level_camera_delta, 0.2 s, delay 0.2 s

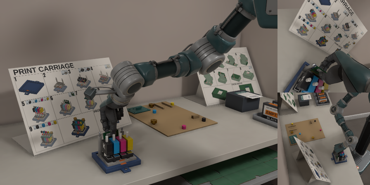R -83 357 844, 5 100 6, -50 -2 87, 3, tips 15 37 124, 24 55 125, 7 55 125, -10 38 59, -21 40 53. Base. Camera 445, 0 26 97, 100 -1 0

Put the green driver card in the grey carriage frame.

R498502499500500502497t501509497i499497499m499496498r500500500l501500501 B500500500
